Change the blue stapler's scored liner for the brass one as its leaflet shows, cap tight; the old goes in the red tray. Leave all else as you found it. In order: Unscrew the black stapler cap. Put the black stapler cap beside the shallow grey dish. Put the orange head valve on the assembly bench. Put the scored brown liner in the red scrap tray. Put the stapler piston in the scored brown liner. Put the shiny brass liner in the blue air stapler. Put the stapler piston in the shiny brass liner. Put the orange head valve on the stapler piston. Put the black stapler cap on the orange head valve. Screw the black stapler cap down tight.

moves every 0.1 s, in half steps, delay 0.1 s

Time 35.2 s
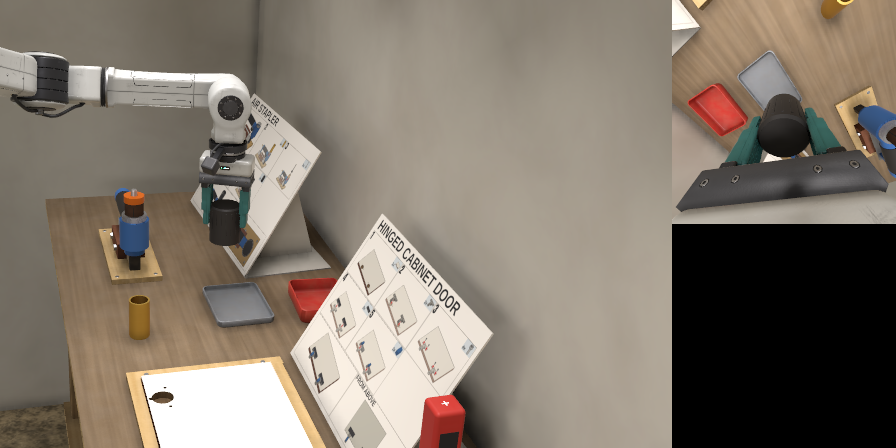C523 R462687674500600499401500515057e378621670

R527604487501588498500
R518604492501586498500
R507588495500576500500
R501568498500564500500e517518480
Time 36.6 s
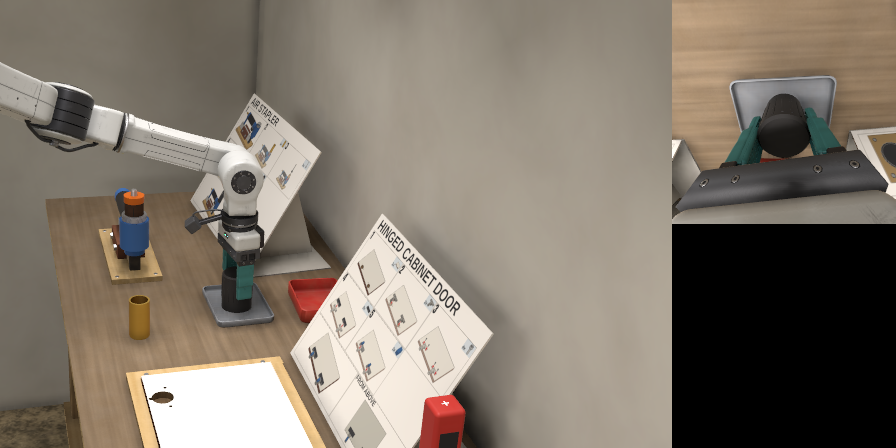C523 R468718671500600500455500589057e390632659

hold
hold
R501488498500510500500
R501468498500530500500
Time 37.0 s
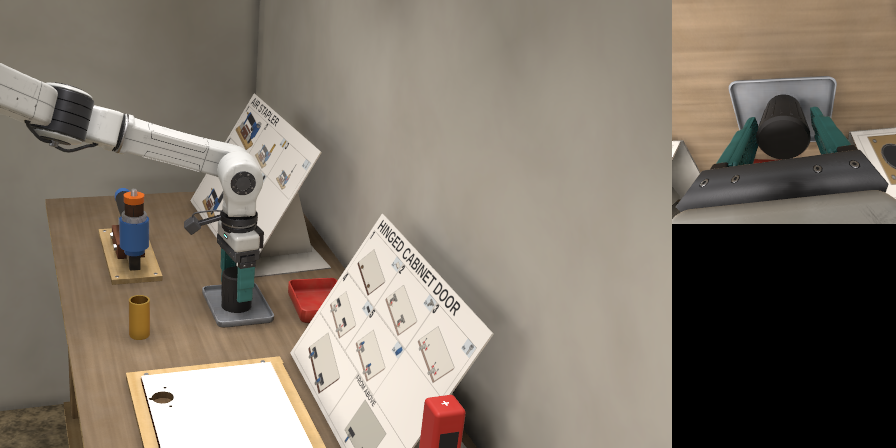C523 R467718671500600500455500589071e390632659

R500448500500550500500
R499436502500568500500
R497424503502578501500e485454529
R492410503503580500500e483446535
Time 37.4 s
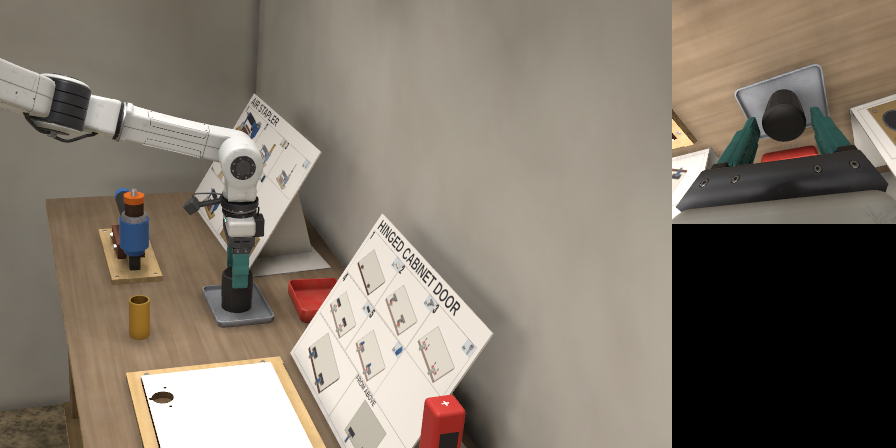C523 R467709671500600500486500599071e388628663

R480402511506580500488e466442539
R465402520510582498500e449442541
R451408529514582499500e434440540
R437418536518582500500e419440539
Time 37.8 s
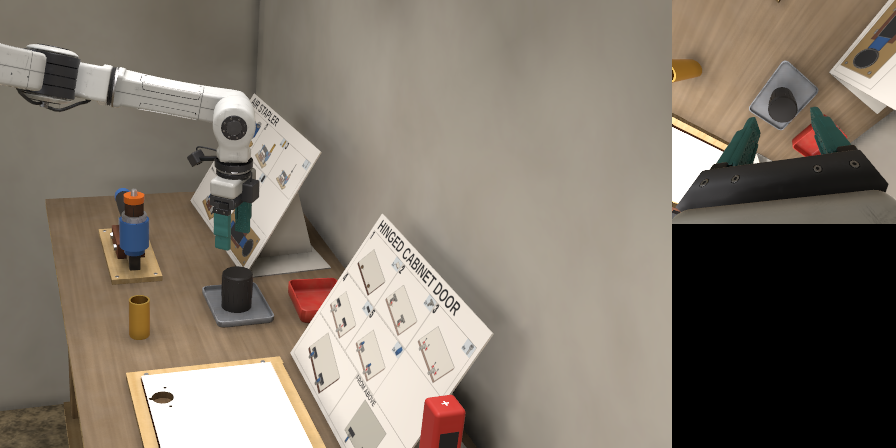C523 R462687674503600506550493586067e377613673

R427432542524580500500e408444534
R418444546526580501500e397444528
R411456548529580504500e392454518
R409466551533578507500e386476507
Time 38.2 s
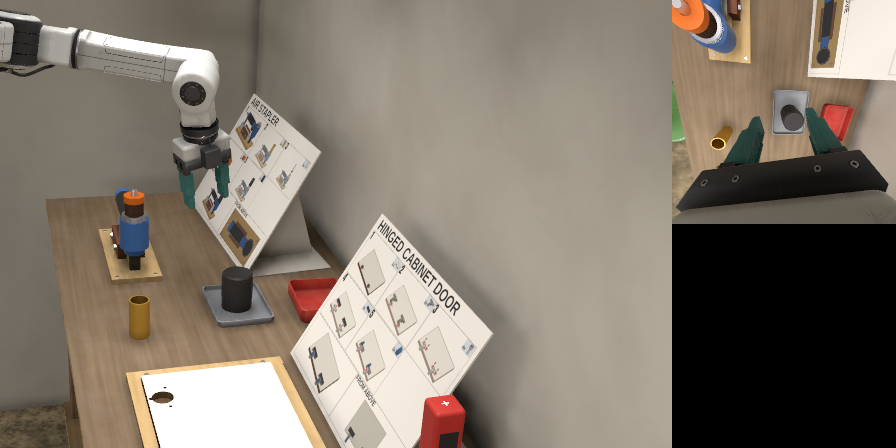C523 R447674683511597520589482542060e356602679

R407478552536576510500e380502495
R406488554539576513500e380504486
R407502552538570514500e382510478
R413514549536560513500e394508472
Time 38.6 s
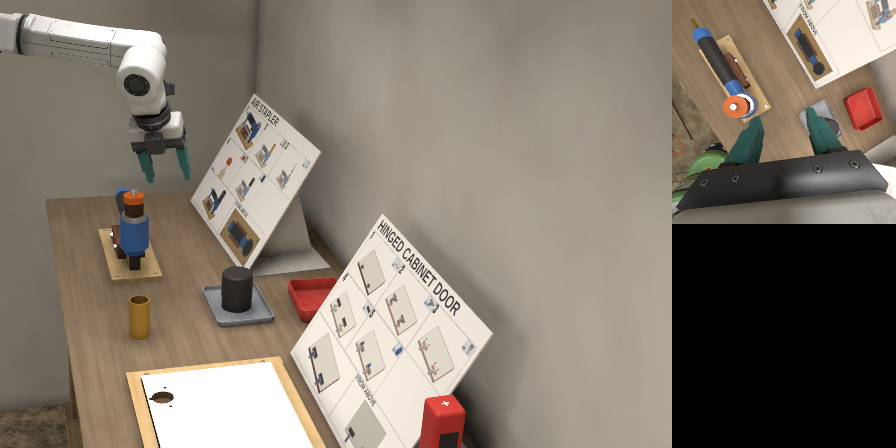C523 R427670694520591537598485484060e331602677

R430526538529546512500e420500476
R456530523521532510500e455498485
R481526510512520508500
hold
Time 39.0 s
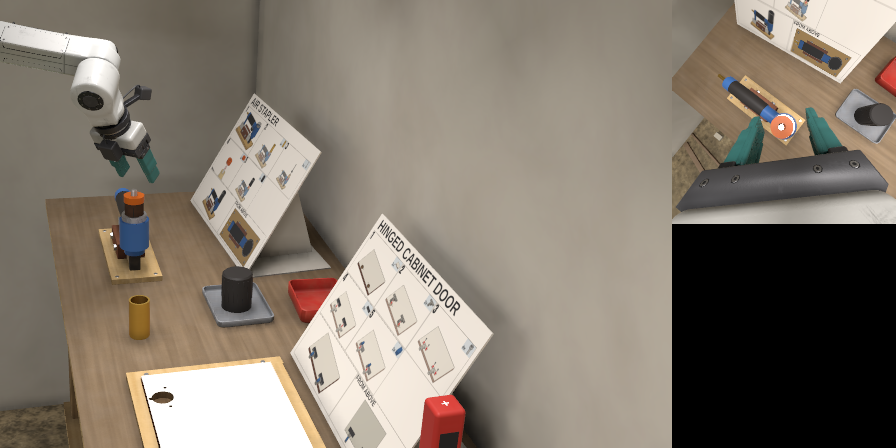C523 R415674701526585546589497455059e321602674

R499502502
hold
hold
R501512498
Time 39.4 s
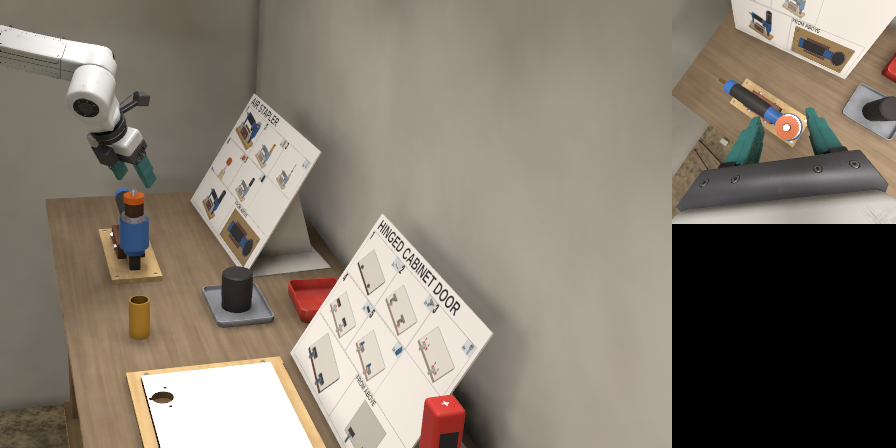C523 R415676701526584547588500452059e320602673

R500526497
R498534499
R500532500
R500528500
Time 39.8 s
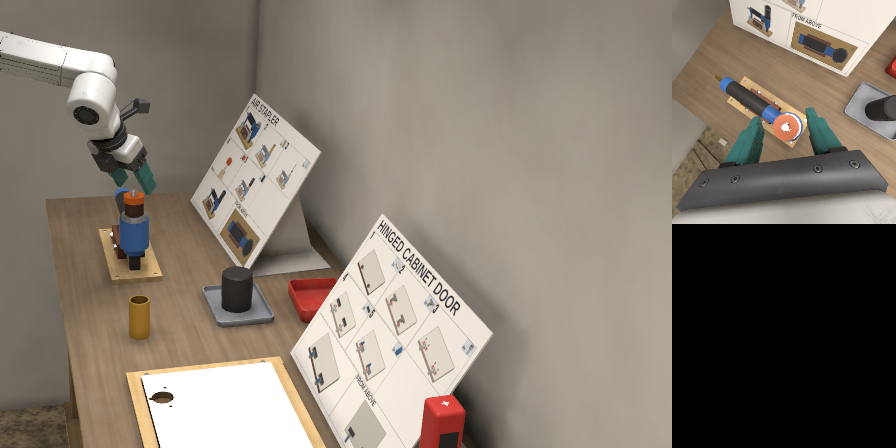C523 R414681701526584547588500452059e321606673

R500518500500500500460
R500510500500500500460
R501504498500500500460
R498500499500500500460
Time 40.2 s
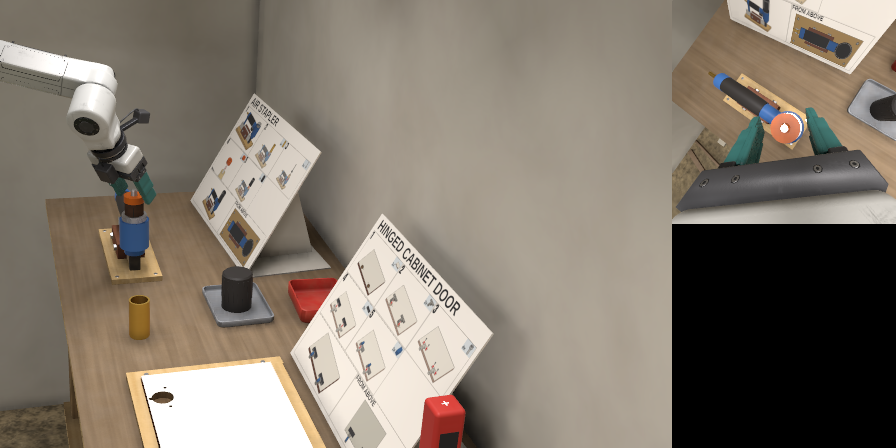C523 R415685701526584547588500452052e321608673

R498498499500500500460
R500498500500500500460
R501496498
R500482500
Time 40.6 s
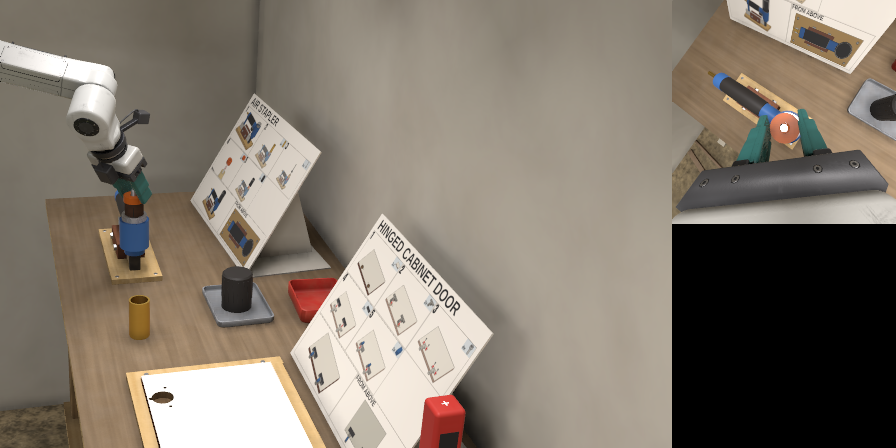C523 R415685701526584547588500452039e321608673

R498464499
R500450497500498500500
R499446489500492500500
R494462461499476502500
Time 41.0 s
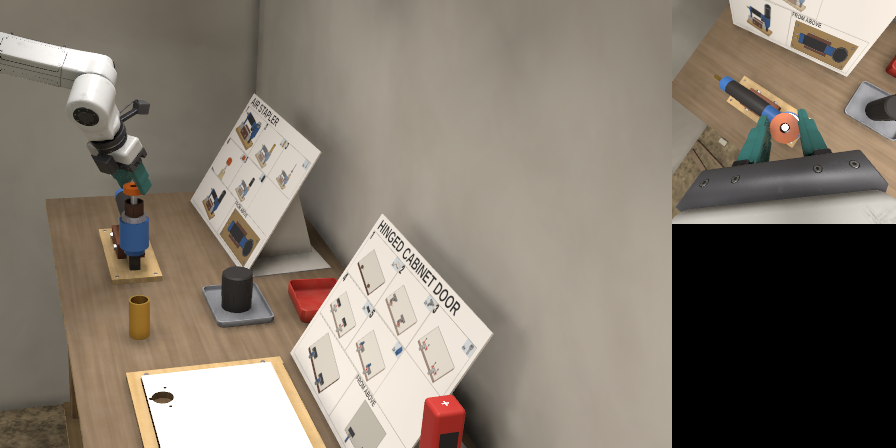C523 R415679701526584547588500452039e320604673

R491486434499460502500
R490526423502454501500
R490562426502454501500
R493588438502462501500
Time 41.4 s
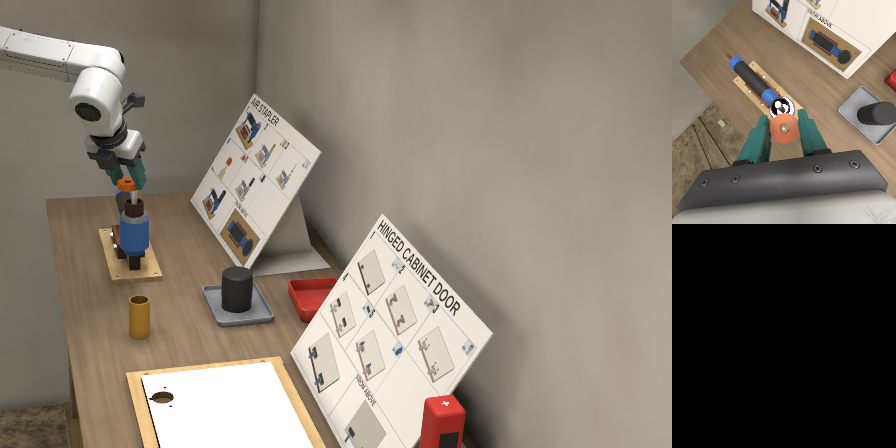C523 R413678688512585552598500478039e328611674

R494600452500472500500
R495606466500480500500
R495608475500484500500
R499608480500490500500
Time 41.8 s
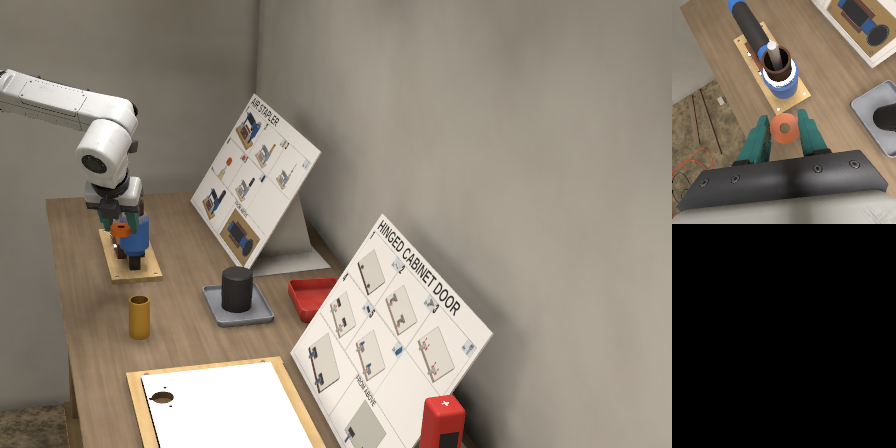C523 R411699679501585553600500498039e335627670

R498604487500494500500e515562471
R498590493
R498572496
R500548500
